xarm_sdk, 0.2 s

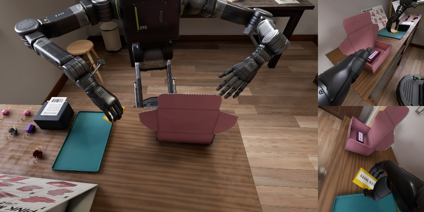R 466 -199 882, 1 1 -100, 60 80 2, 44, tips 15 17 125, 21 76 125, 4 76 126, -12 74 121, -28 73 110. L 405 293 940, -28 -37 -88, -74 67 -4, 30, tips 56 -104 75, 27 -143 97, 5 -153 102, -17 -145 97, -40 -123 85. Base. Camera 977 -29 1454, -67 3 -74, 9 100 -4
right.set_servo_cartesian([466.3, -198.8, 881.9, 179.0, 0.2, 143.1])
right.set_gripper_position(392)
right.move_thumb(15.3, 17.1, 124.5)
right.move_index(21.1, 76.2, 125.4)
right.move_middle(4.4, 76.5, 125.6)
right.move_ring(-12.0, 74.2, 120.8)
right.move_little(-27.9, 73.2, 109.5)
left.set_servo_cartesian([404.6, 292.7, 939.6, -177.1, -27.7, -133.7])
left.set_gripper_position(262)
left.move_thumb(55.6, -103.7, 74.6)
left.move_index(26.8, -143.2, 97.1)
left.move_middle(4.7, -153.5, 101.6)
left.move_ring(-17.3, -145.0, 96.9)
left.move_little(-39.8, -123.0, 85.2)
base.move(0.0, 0.0, 0.0)

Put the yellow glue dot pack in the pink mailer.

right.set_servo_cartesian([474.2, -145.6, 891.2, 178.7, 0.0, 130.2])
right.set_gripper_position(259)
right.move_thumb(16.1, 38.8, 120.4)
right.move_index(20.7, 63.8, 123.3)
right.move_middle(4.6, 70.2, 124.2)
right.move_ring(-11.8, 72.1, 120.5)
right.move_little(-27.9, 73.1, 109.5)
left.set_servo_cartesian([404.6, 292.7, 939.5, -177.1, -27.7, -133.7])
left.move_thumb(55.6, -104.3, 74.9)
left.move_index(26.9, -143.3, 96.9)
left.move_middle(4.8, -153.5, 101.6)
left.move_ring(-17.2, -144.3, 97.6)
left.move_little(-39.8, -123.1, 85.1)
base.move(-0.1, 0.1, 0.0)
